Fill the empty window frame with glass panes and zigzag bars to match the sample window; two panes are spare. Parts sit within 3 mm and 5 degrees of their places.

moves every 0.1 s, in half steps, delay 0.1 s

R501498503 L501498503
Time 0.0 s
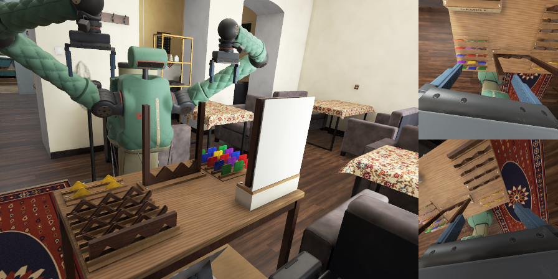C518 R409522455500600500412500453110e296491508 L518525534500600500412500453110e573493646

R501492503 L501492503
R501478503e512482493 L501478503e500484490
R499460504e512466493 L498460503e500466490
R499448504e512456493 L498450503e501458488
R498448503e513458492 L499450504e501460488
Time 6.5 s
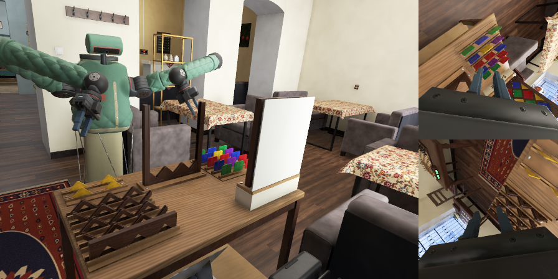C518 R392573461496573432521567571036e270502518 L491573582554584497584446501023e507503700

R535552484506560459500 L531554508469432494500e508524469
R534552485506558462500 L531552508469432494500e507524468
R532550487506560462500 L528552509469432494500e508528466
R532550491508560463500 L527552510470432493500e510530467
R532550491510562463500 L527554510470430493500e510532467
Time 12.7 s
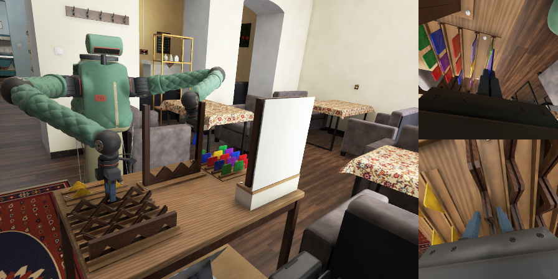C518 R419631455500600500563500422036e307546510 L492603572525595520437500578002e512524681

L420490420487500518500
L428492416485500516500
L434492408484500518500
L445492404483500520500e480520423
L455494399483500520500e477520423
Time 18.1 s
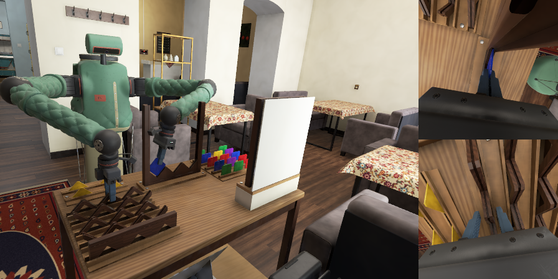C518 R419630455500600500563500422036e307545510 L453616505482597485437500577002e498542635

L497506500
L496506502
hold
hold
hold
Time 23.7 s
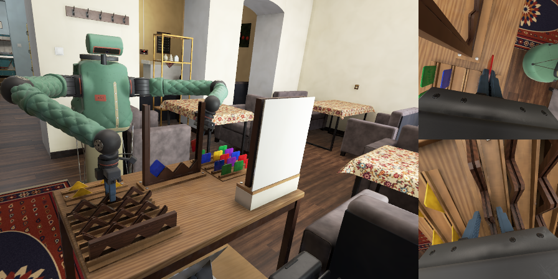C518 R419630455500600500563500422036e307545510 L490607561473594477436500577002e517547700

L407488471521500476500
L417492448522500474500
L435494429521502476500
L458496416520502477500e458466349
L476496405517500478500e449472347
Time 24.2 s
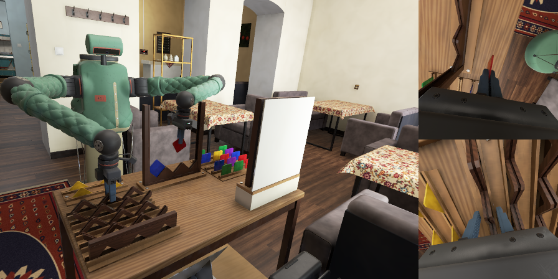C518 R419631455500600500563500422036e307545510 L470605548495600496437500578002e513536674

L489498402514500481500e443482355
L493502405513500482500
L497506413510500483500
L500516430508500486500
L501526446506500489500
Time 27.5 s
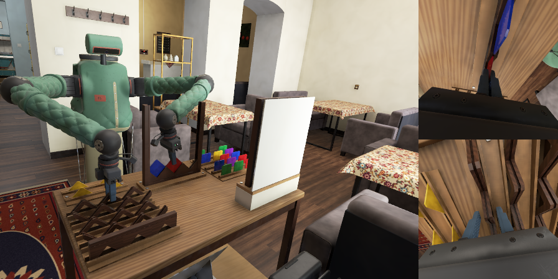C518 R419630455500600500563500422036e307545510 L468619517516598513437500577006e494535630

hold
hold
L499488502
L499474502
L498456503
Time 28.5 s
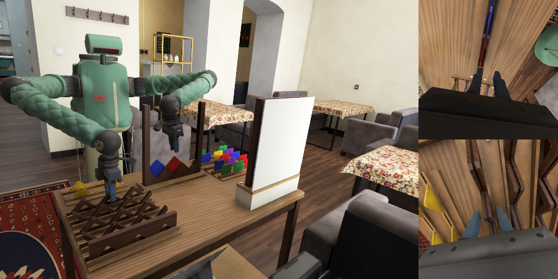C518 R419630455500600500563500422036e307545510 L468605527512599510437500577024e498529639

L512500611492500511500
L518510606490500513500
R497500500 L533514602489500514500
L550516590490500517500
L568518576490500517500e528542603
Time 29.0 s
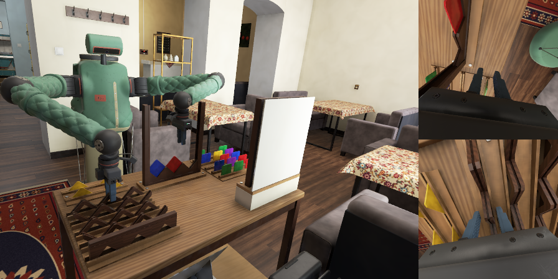C518 R419630455500600500563500422036e307545510 L474606554501600500437501578024e512533671

L581518558488500516500e519536589
L591520545489500514500
L596524532489500514500
L590532520490500513500
L573540509490500510500
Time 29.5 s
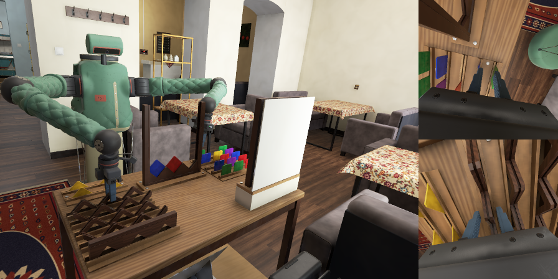C518 R419630455500600500563500422036e307545510 L498613567486598489437500578024e517543698

L548548503494500505500
L520550500
L501544498e501518476
L496532499500498500500e500510480
L497518500
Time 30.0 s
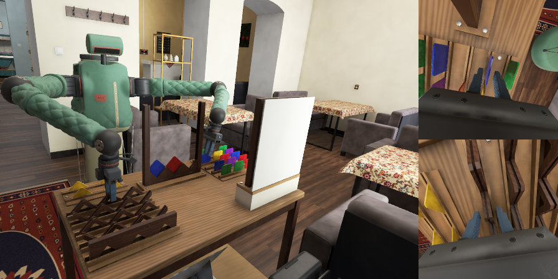C518 R419630455500600500563500422036e307545510 L507626568482597486437500578024e518549701

L497504500
hold
hold
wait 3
R496496499
hold
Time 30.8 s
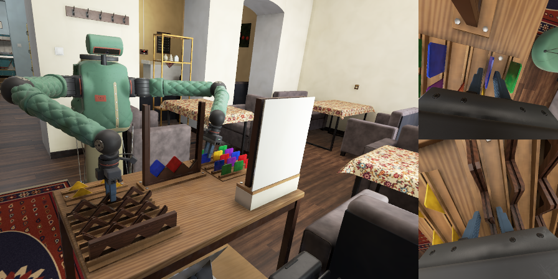C518 R419630455500600500563500422036e307545510 L507628567482597486436500577024e518550701

hold
hold
L499496502500500500476
hold
hold
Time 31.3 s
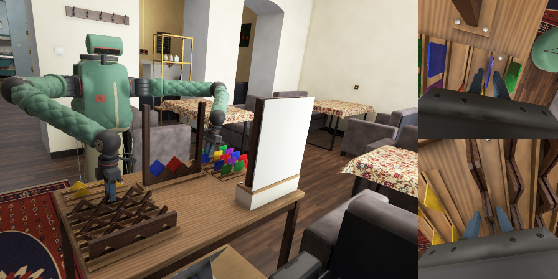C518 R419630455500600500563500422036e307545510 L507628567482597486436500577011e518550701

R496498502
L497492500
L497480500
L494466501
L490452500500500497500
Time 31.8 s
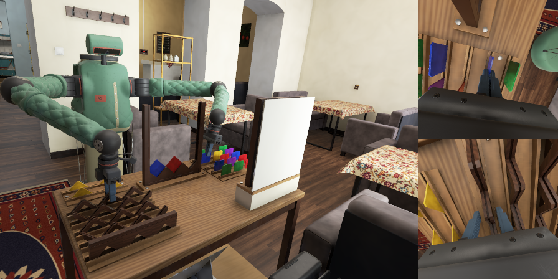C518 R419631455500600500563500422036e307545510 L507625568482597486436500577002e518549701

L476444499505500494500
L456440499510500490500
L435442497515500484500e494460448
L419450492518502479500
L415458484521502476500
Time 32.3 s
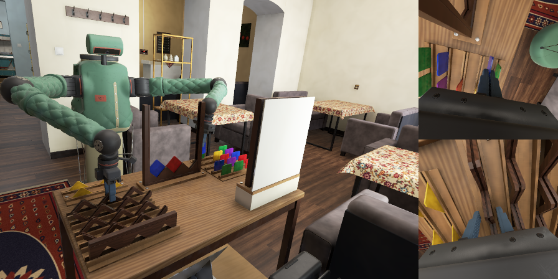C518 R418630455500600500563500422036e307545510 L496612567492599493436500577002e517542697

L416468472521500476500
L425474457522500474500
L435478444523500472500e460456356
L451478429522500471500e449458347
L471480416520500473500e443472350
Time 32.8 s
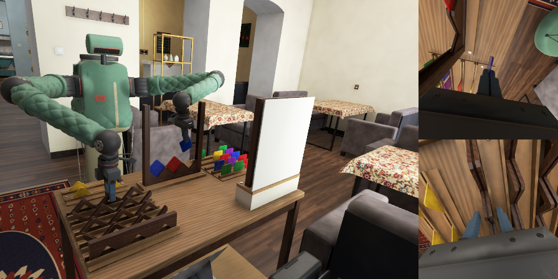C518 R419631455500600500563500422036e307545510 L477605556516598513437500577002e511530670

L488484409519500474500e436484352
L503490405518500476500e430488360
L517498413517500478500e432502374
L528512429514500481500
L533526460511502486500
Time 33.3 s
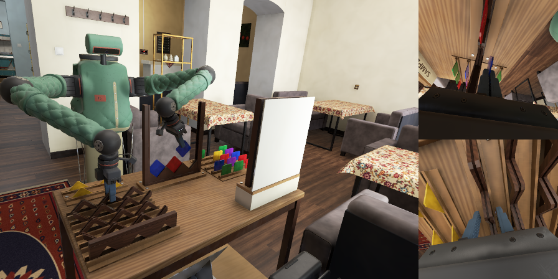C518 R419631455500600500563500422036e307545510 L477603532536588530436499577002e495523636

L532538491
L526538509
L518532513498500499500
L512524511
L505514506
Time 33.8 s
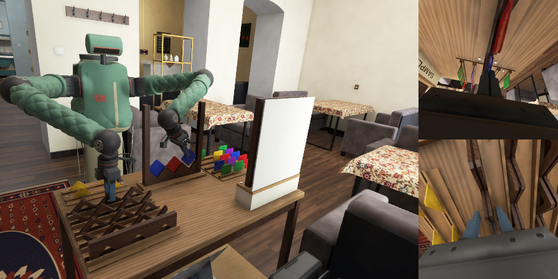C518 R418630455500600500563500422036e306545510 L484613530541585533437500578002e492528630

L502504504
hold
R499496502
hold
L499498502
hold
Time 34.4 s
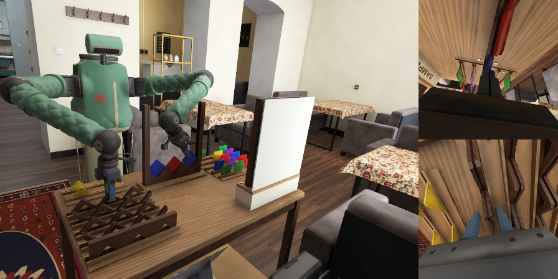C518 R418630455500600500563500422036e307545510 L484614530541585533437500578002e493529630

hold
R500496503 L498498503
hold
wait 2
L499498502
L499502504
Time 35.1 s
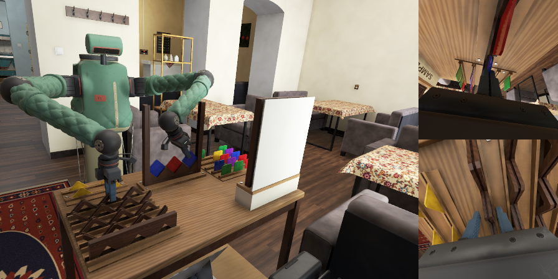C518 R419630455500600500563500422036e307545510 L484615530541585533437500578002e493529630

L499504504
L500506503
L499506502
L499506502
hold
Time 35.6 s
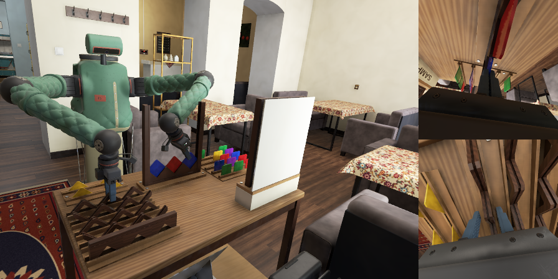C518 R419630455500600500563500422036e307545510 L485617531541585533437500577002e493530630

hold
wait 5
R499496502500500500464 L496496502499500502522
hold
hold
R496498502
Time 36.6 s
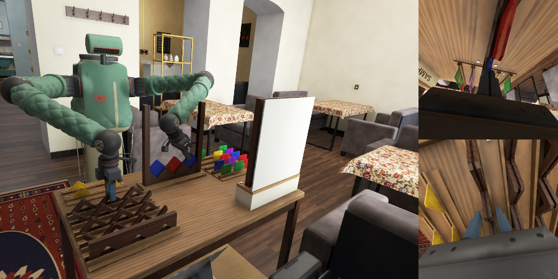C518 R419630455500600500563500422021e307545510 L485617531541585533437500578010e493530631

hold
hold
R499490502 L500490500
R499480502 L499476502
R500462503 L498458503
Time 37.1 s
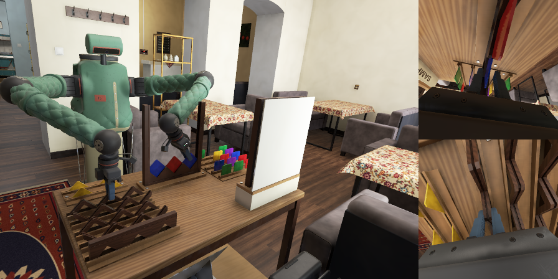C518 R419630455500600500563500422015e307545510 L485617531540586533437500578024e493530631

R502446504 L494440508
R508428509 L484438528494500505500
R517414518 L467452560488500513500e530484557
R528406526501500498500 L461476588483500522500
R536398532 L465496601480500527500
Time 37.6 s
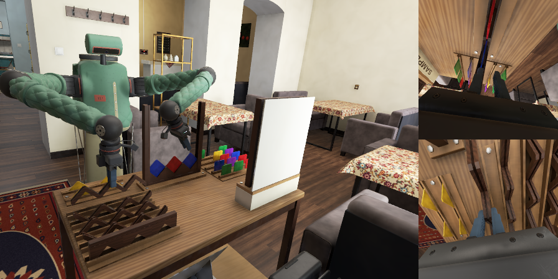C518 R421616456500600500563500422015e307537511 L481605537537589529437501578024e497524640

R541398536501500498500 L481510596478500529500
R542400537501500498500 L501516586477498530500
R542402537 L519518574476498532500
R541402538501500498500 L535518564477500530500e537552618
R543400539502500497500 L544518558477500530500e528548613
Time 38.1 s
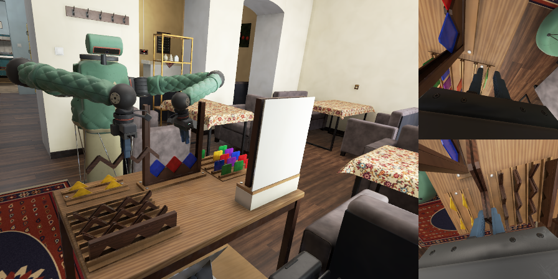C518 R432589465502600501563500422015e313526515 L478607560512599509437501577024e512531674

R545400543 L549518551476500532500
R544408548 L550522550476500532500
R548410553 L554526548476500529500
R549416554e571472538 L549534541478500526500
R548416556e573470542 L539544532480500523500
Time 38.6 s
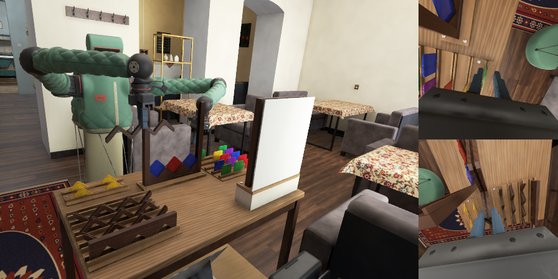C518 R445564478503600502563500422015e323515521 L492613574484598487437500578024e517545706

R549418561500500500500 L523550520485500516500
R547420565 L507552508
R547422570 L496544499498500503500
R543426572 L492530497
R540436577 L494516498
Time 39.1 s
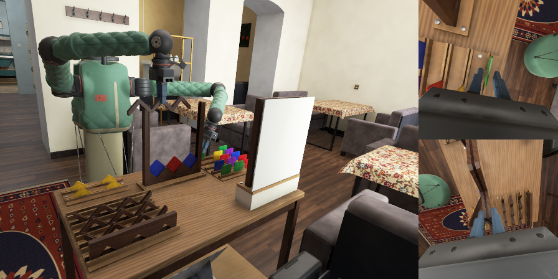C518 R459543494503600502563500422015e336504532 L498627578472593477437500578024e517553716

R533446580 L494504501
R525466574 L496498502
R518484566501500498500
R510502547
R504518528
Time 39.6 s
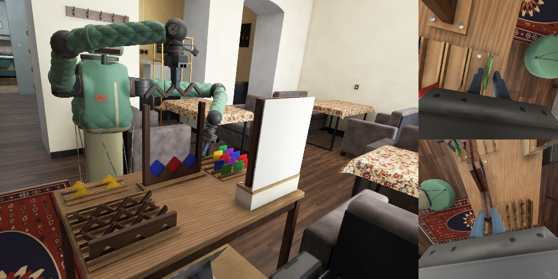C518 R468532514503600502563500422015e343497539 L498629578472593477437500578024e517554716

R500520513
R498516506
R496506502
hold
R496496502
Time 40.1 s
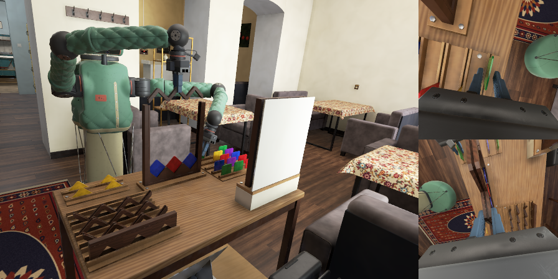C518 R469537518503600503563500422015e342498538 L498629578472593477437500578024e517554716

hold
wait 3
R494496501
R493496500
hold
hold
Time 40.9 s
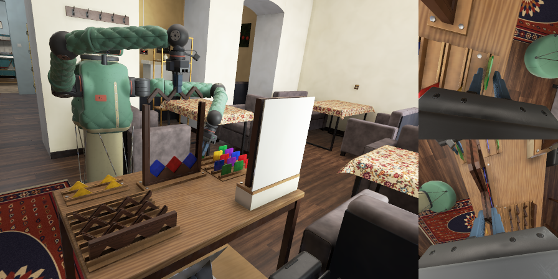C518 R469537518503600503563500422015e342498538 L498629578472593477437500578024e517554716

hold
R496500505501500498500
R496504505
R496508502
R496508502502500501500
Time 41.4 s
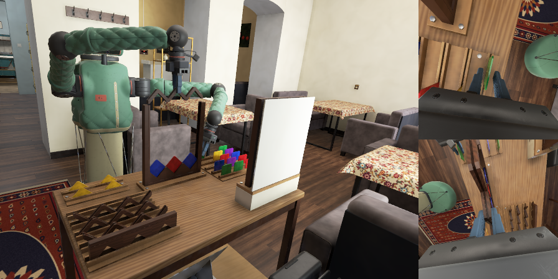C518 R469538518504600503563500422015e342499538 L498629578472593477437500578024e517554716

R494508501
R493508500500500500500
R494508498497500500500
R496508502496500505500
R498512503496500505500
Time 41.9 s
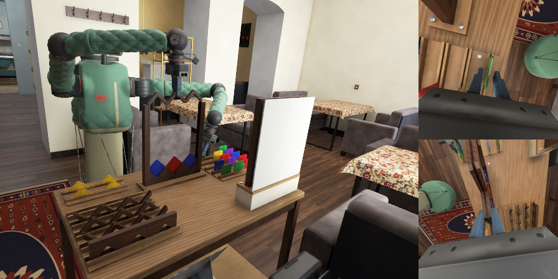C518 R469541518503600503563500422015e341500537 L498629578472593477437500577024e517554716

R500516503498500503500
R496530502
R496548502
R496566502500500500500
R496580502
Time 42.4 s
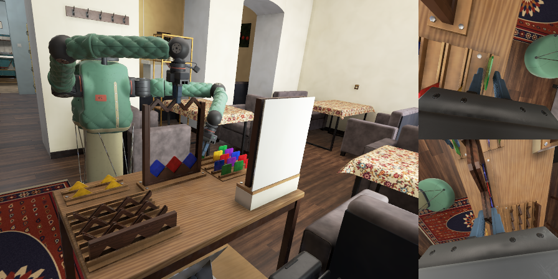C518 R469550518500600501563500422015e342502536 L498629578472593477437500578024e517554716

R496586502
R496590502
R496586502
R496586502
R496584502
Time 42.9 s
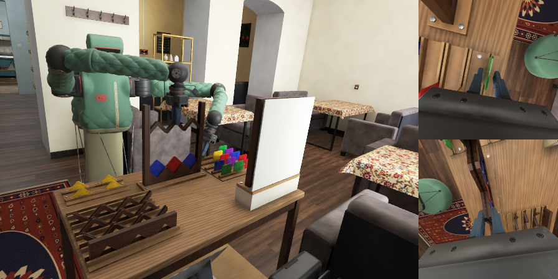C518 R469574518500600501563500422015e342512531 L498629578472593477437500578024e517554716

R496588502
R496586502
R496584502
R496576502e526550499
R496564502
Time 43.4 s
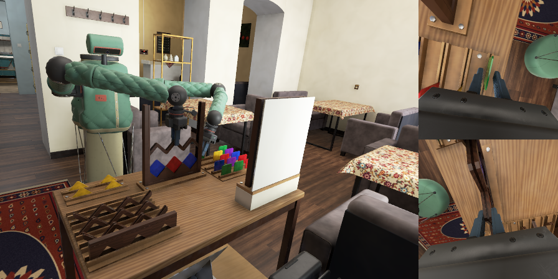C518 R469598518500600501563500422015e342523527 L498629578472593477437500578024e517554716

R496550502
R496538502
R496526502
R496516502
R496510502
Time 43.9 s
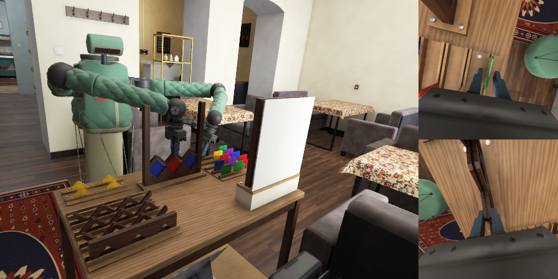C518 R469610518500600501563500422015e343529526 L498629578472593477437500578024e517554716

R496510502
hold
R496500502
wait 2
R496500502500500500510
R496500502500500500509
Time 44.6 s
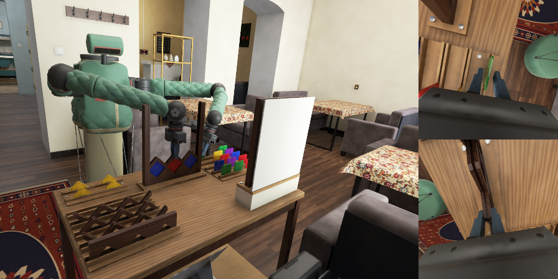C518 R469612518500600500563500422015e344531526 L498629578472593477437500578024e517554716

hold
hold
hold
hold
hold
hold
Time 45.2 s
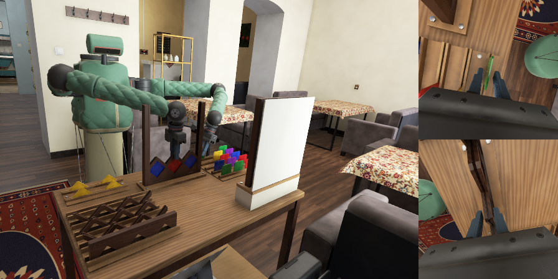C518 R469612518500600500563500422024e344531526 L498629578472593477437500578024e517554716

R497486500
R497476500
R490462500499500502500
R480450500495500506500
R462454501489500512500
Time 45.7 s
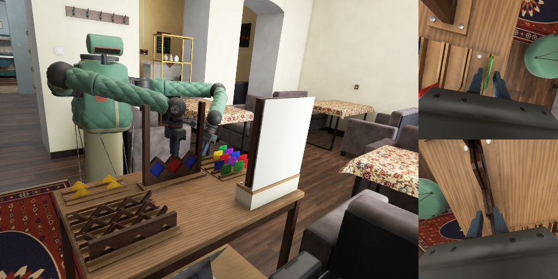C518 R468607518499600500563500422024e343529526 L498629578472593477437500578024e517554716

R437474501483500520500
R422500497479500524500
R418512496478500529500
R418520493478500529500
R415524494477500530500
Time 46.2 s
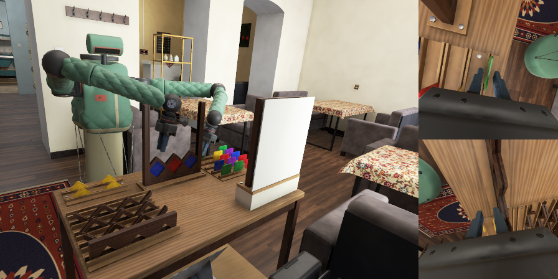C518 R450605517479596483563500422024e339517528 L498629578472593477437500578024e517554716

R416524492477500528500
R416526492477500528500e518488513
R418526489478500529500 L497496500
R418526486477500530500
R424528481477500528500
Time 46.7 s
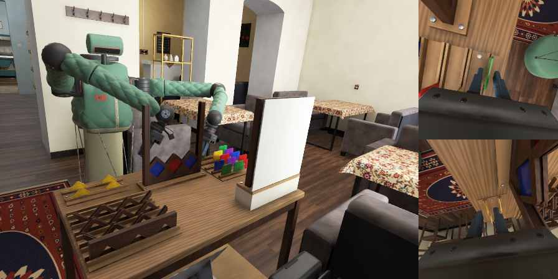C518 R429612515456582464563500423024e338510530 L498629578472593477437500578024e517553716

R428528469477500528500
R428532459477500530500
R429534452478500529500
R436536455479500524500
R444540458483500520500
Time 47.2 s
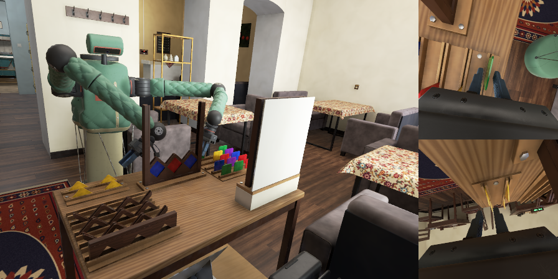C518 R410621504438560449563500422024e342511531 L498629578472593477437500578024e517553715

R455542466489500514500
R466542475
R479534484497500500500
R484524491
R489514494
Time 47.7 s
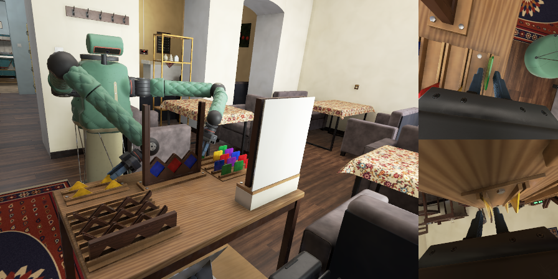C518 R401632497433550446563500422024e343518530 L498629578472593477437500578024e517553716

R494504498500500500500
hold
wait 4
R500496500
hold
hold
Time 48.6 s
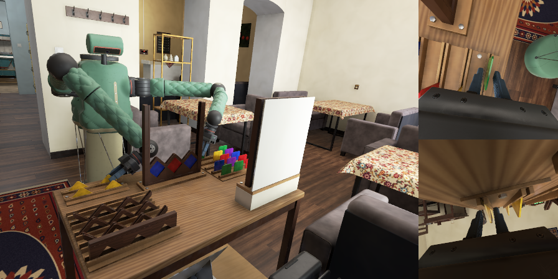C518 R400634496433550446563500422024e343520529 L498629578472593477437500578024e517553716

hold
R497498500500500500476
hold
hold
hold
R499490502
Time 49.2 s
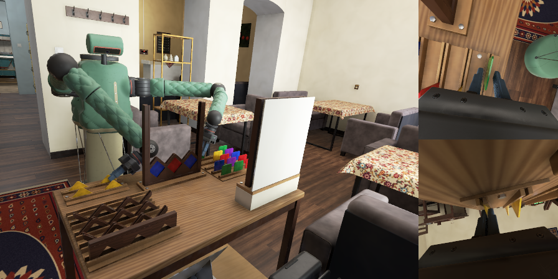C518 R401634496433550446563500422002e343520529 L498629578472593477437500578024e517553716

R500480500e511498508
R502464501501500498500
R505448506502500497500
R515440514507500490500
R530440527513500482500
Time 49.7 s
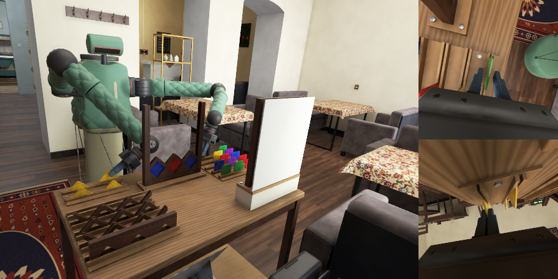C518 R402627497433551446563500422002e342515530 L498629578472593477437500578024e517554716

R543446540521500476500
R551452546524500471500
R556458549526500469500
R557462547526500469500
R558464546526500469500
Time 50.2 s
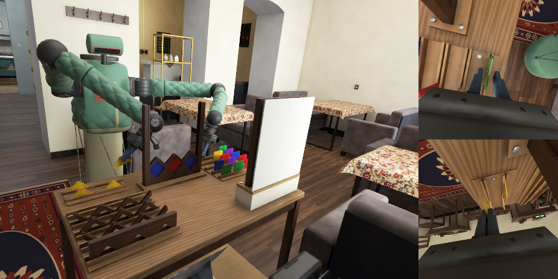C518 R414614507447573457563500423002e333507529 L498629578472593477437500578024e517554716

R560466543526502469500
R564466541526502469500
R566468535526500469500
R567468527524500468500e501528488
R572466524525500466500
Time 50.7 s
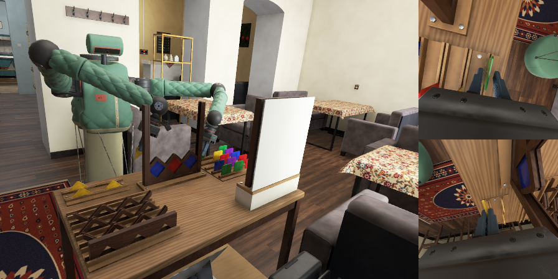C518 R431605518470592476563500422002e328509525 L498629578472593477437500578024e517554716

R575466523525500466500
R576470522526500469500
R578468519526500469500
R580468520526500469500
R579470521525500466500
